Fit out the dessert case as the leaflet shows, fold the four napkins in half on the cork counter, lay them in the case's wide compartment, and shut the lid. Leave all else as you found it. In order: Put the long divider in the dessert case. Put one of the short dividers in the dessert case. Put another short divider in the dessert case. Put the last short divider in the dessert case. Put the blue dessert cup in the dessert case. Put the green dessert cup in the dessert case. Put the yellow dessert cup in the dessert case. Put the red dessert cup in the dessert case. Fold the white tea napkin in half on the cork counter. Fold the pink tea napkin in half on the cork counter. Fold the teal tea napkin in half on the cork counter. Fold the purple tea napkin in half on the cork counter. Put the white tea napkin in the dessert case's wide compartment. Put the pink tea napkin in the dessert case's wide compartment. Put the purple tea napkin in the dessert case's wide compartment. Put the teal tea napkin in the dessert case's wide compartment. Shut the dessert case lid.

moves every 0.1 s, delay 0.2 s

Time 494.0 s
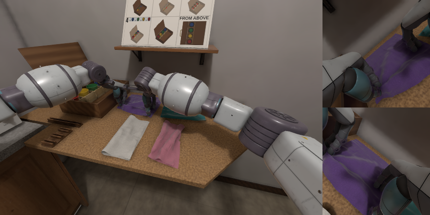C532 R481603409501600500512500599055t521521653i530596654m506596654e573561316 L437599422498600501458500409000t522449654i529432655m505437655e362553304 E510532

R500505500
hold
Rt501499500
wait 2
Rt500504500i500497500m500497500
Rt500505500i500495500m500495500
hold
Rt500505500m500495500
Ri500500499m500495500
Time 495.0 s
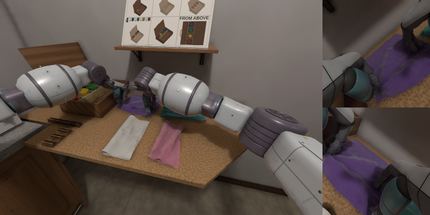C532 R482603409501600500512500599053t521521653i530596655m506593654e573561316 L437599422498600501458500409000t522449654i529432655m505437655e362554304 E510532

Rt500505500i500501500m500495500
Ri500499500m500495500
R500505501t500505500i500500501m500495500
Rt501506500m500495500
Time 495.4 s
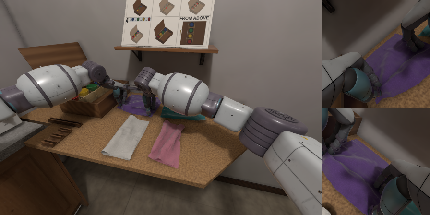C532 R481603409501600500512500599047t521524653i530596654m506587654e573561316 L437599422498600501458500409000t522449654i529432655m505437655e362554304 E510532

Rm500495500
Rt500506500i500501500m500495500
Rt500506500m500495500
Rt500507500m500495500
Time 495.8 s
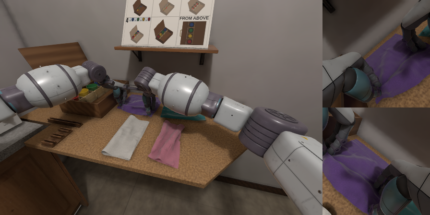C532 R481603409501600500512500599042t521526654i530596655m506581654e573561316 L437599422498600501458500409000t522449654i529432655m505437655e362553304 E510532

Rt501508499m500495500
Rt501509499m500495500
Rm500495500
Rt500508499m500495500
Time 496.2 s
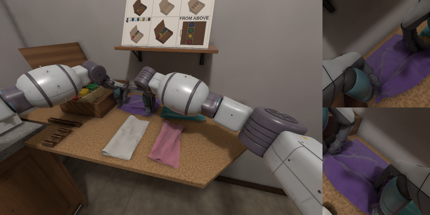C532 R481602409501600499512501599038t521527654i529597655m506575654e573561317 L437599422498600501458500409000t522449654i529432655m505437655e362554304 E510532

Rm500495500
Rm500495500
Rt500508499m500495500
Rm500495500
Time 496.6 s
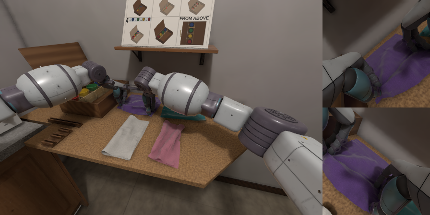C532 R481603409501600499512501599031t521531654i529597655m506568655e573561317 L437599422498600501458500409000t522449654i529432655m505437655e362554304 E510532

Rt501508499m500495500
hold
Rt501508500
Rt501508499
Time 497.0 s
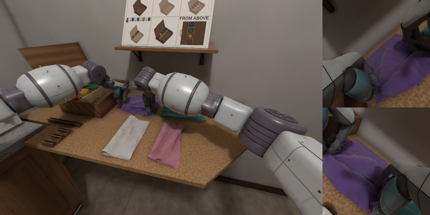C532 R481602409501600499512501599026t521533654i529597655m506562655e573561317 L437599422498600501458500409000t522449654i529432655m505437655e362554304 E510532

Rt501509499
Rt501511499
hold
Rt501511499
Rt501513498
Rt501514498
hold
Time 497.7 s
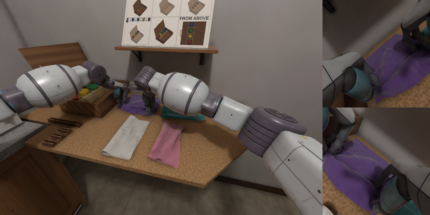C532 R481602409501600499511501599023t520536655i530597655m506561655e573561317 L437599422498600501458500409000t522449654i529432655m505437655e362554304 E510532

Rt501514498
Rt501514498
Rt501514498
Rt501516498
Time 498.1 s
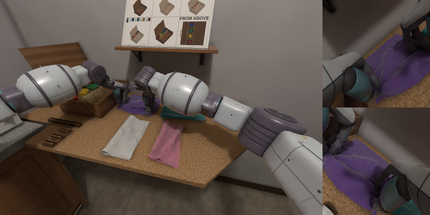C532 R481602409501600498511501599019t520539656i530597655m506561655e572561317 L437599422498600501458500409000t522449654i529432655m505437655e362554304 E510532

Rt501514496i500497499m500499499
Rt502517495i500495500m500497499
Rt502520493i500492499m500496498
Rt502517495
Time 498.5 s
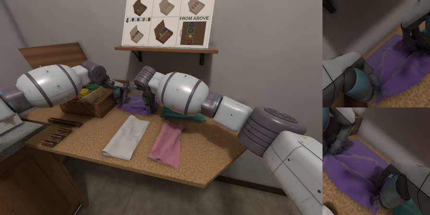C532 R481602409501600499511501599012t520545655i530595654m506560654e573561317 L437599422498600501458500409000t522449654i529432655m505437655e362554304 E510532

hold
hold
hold
hold
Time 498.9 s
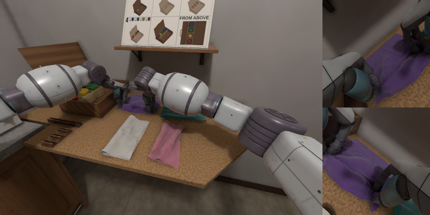C532 R481603409501600499512501599000t524557652i530589654m505560654e573561316 L437599422498600501458500409000t522449654i529432655m505437655e362553304 E510532

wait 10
R500502500t499507497i500497500
R500503500t499508497m501496498
hold
hold
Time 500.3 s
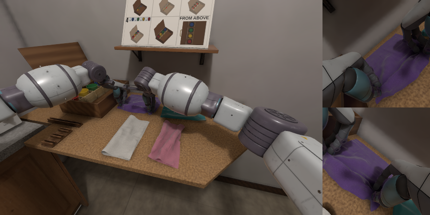C532 R481603409501600500512500599000t524559651i530588654m505560654e573561316 L437599422498600501458500409000t522449654i529432655m505437655e362553304 E510532

hold
Ri500498500
hold
hold
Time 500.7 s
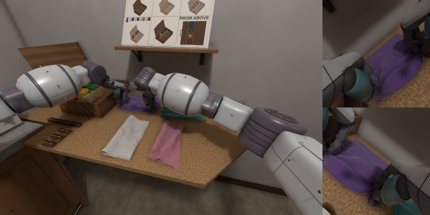C532 R481603409501600500512500599000t524564650i530587654m506557653e573561316 L437599422498600501458500409000t522449654i529432655m505437655e362553304 E510532

Rt499502499
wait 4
R500501500
R500499500t499502499
R500497500i500498499
R500494500
R500492500
R500492500
R500494500
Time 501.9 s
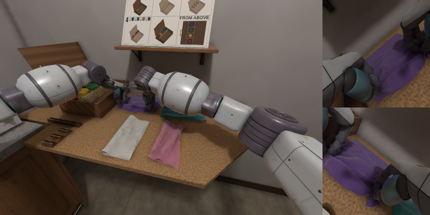C532 R481602409501600499512500599000t524566649i530585653m506557653e573561316 L437599422498600501458500409000t522449654i529432655m505437655e362553304 E510532

R500495500
hold
hold
hold
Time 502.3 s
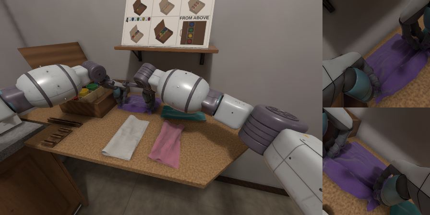C532 R481599409501600499512500599000t524566649i530585653m506557653e573559316 L437599422498600501458500409000t522449654i529432655m505437655e362553304 E510532

R500498500 L500498500
R500496499 L500495499
R499492497500500501500 L499491497500500499500
R499490495 L498489495
R499488492 L498488493500500499500
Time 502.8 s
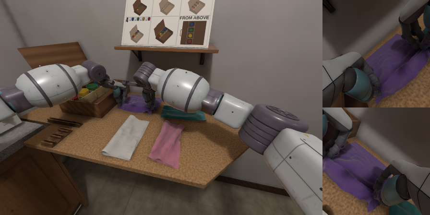C532 R481598409501600499512500599000t524566649i530585653m506557653e573559316 L437598422498600501458500409000t522449654i529432655m505437655e362553304 E510532

R498489490501500501500 L498488491499500499500
R498489489t497487505i500504502m499503502 L498489488
R498493492500500500500t497490505i500500502e503494500 L499493491
Rt498487504m500507502
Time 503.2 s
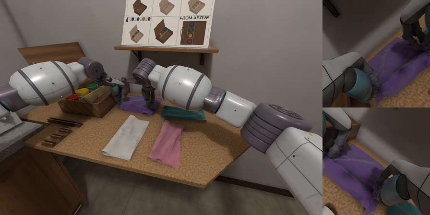C532 R481593406500600500512500599000t524566649i530585653m506557653e574558316 L436593419500600500458500409000t522449654i529432655m505437655e360552302 E510532

Ri500495500
Ri500494500m500506501
Rt498490501i500485500m500509501
Rt499489500i500491500m500508499
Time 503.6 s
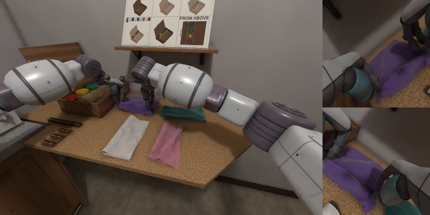C532 R480592404500600500512500599000t523556653i529585655m506561654e575556316 L436592417500600500458500409000t522449654i529432655m505437655e359551301 E510532

R500500501t499488500i500498500m500512500
Rt500488500i500507500m500512500
R500502502t500488500i500510500m500513501
R501502502t500488500i500511500m500512500
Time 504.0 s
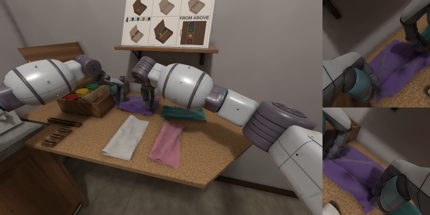C532 R480592404500600500512500599009t522544653i529574655m506572654e575556316 L436592417500600500458500409000t522449654i529432655m505437655e359551301 E510532

R501502502
R501501502t500495500i500505500
R500501502500500499500
R500501502
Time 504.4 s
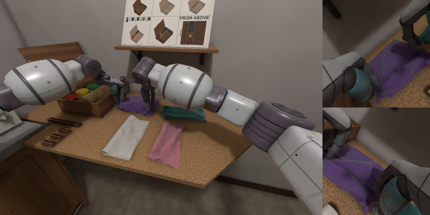C532 R481592405500600500512500599036t521530653i530586655m506587654e575557316 L436592417500600500458500409000t522449654i529432655m505437655e359551301 E510532

R500501501
R501502501
R501502501
R500502502
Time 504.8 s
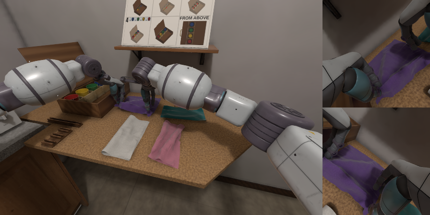C532 R481593405501600500512500599040t521528653i530588655m506588654e574557316 L436592417500600500458500409000t522449654i529432655m505437655e359551301 E510532

R500503502
R500505501
R500507501500501499500
R500509500
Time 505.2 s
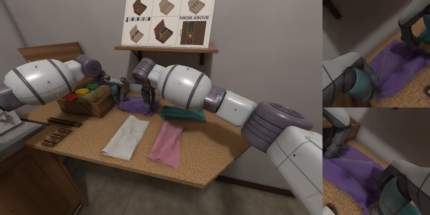C532 R481594406501600500512500599040t521528653i530588655m506588654e574557317 L436592417500600500458500409000t522449654i529432655m505437655e359551301 E510532

R500511500500500500500
R501513500
R501512500
R500511500
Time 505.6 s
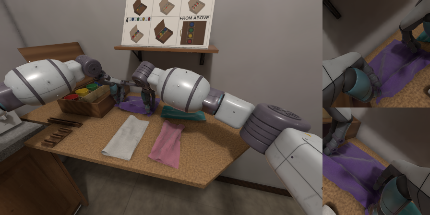C532 R481597406501600500512500599040t521528653i530588655m506588654e574559316 L436592417500600500458500409000t522449654i529432655m505437655e359551301 E510532

R499508500
hold
R500501500
hold
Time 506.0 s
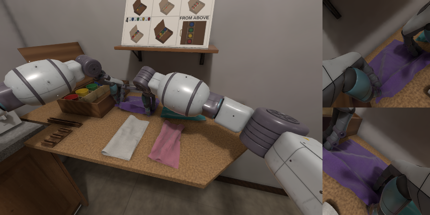C532 R481601406501600500512500599040t521528653i530588655m506588654e574562316 L436592417500600500458500409000t522449654i529432655m505437655e359551301 E510532

hold
hold
R500501500
R500502500
R500503500
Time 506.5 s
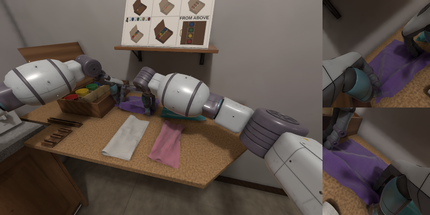C532 R481602406501600500512500599040t521528653i530588655m506588654e574562316 L436592417500600500458500409000t522449654i529432655m505437655e359551301 E510532

R500503500
R500504500
R500503500
hold
hold
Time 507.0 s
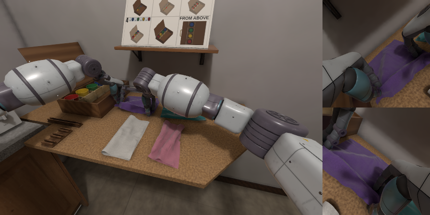C532 R481603406501600500512500599040t521528653i530588655m506588654e574562316 L436592417500600500458500409000t522449654i529432655m505437655e359551301 E510532

Ri501500499
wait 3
Rt500503500i499500501m500498500
Rt500505500i499497501m500495500
hold
Rt500506500i500494500m500495500
Rt500505500i500493500m500495500
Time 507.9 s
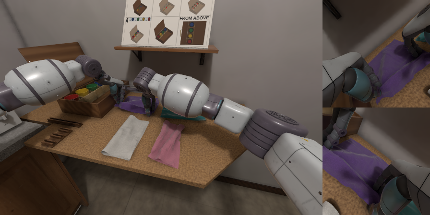C532 R481603406501600500512500599037t521529653i530588655m506586654e574562316 L436592417500600500458500409000t522449654i529432655m505437655e359551301 E510532

Rt500505500m500495500
Rt500506499i500493499m500495500
Rt500506500i500492499m500495500
Rt500505500i500492499m500495500
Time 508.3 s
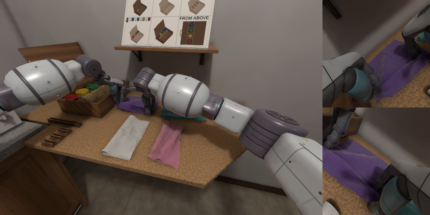C532 R481602407501600500512500599027t521535654i530584655m506580654e574562316 L436592417500600500458500409000t522449654i529432655m505437655e359551301 E510532

Rt500504500i500497499m500495500
Rt500505500m500495500
Rt500505500m500495500
Rt500505500m500495500
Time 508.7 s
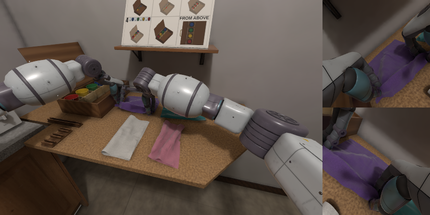C532 R481602406501600500512500599015t522540654i530577655m506574655e574562316 L436592417500600500458500409000t522449654i529432655m505437655e359551301 E510532

Rt500507499m500495500
Rt500508499i500501500m500495500
Rt500508499m500495500
Rt500508499m500495500
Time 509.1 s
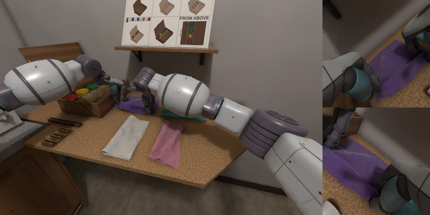C532 R481602406501600500512500599010t521542654i530579654m506568655e574562316 L436592417500600500458500409000t522449654i529432655m505437655e359551301 E510532

Rt500509499m500496500
Rt500509499
Rt500507498
Rt501510497i500497500m500497499
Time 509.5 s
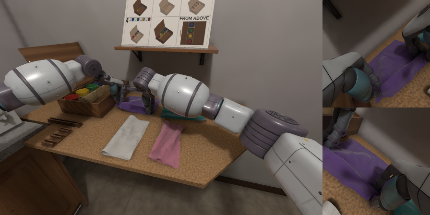C532 R481602406501600500512500599004t521546655i530580654m506562655e574562316 L436592417500600500458500409000t522449654i529432655m505437655e359551301 E510532

Rt501513496i500494499m500495498
Rt501515495i500493498m500495497
hold
hold
